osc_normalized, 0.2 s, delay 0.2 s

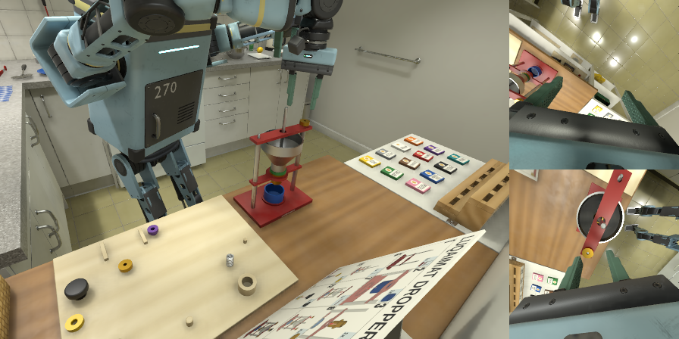R 545 -48 284, 0 0 -100, -98 -19 0, 44. L 389 191 349, 0 0 -100, 0 100 0, 110. Base. Camera 730 -638 488, -37 74 -56, 87 49 6

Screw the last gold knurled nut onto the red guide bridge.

[-0.233, -0.137, -0.102, 0.010, 0.002, 0.206, 0.19, 0.000, 0.000, 0.000, 0.000, 0.000, 0.000, -1.00, 0.000, 0.000, 0.000]
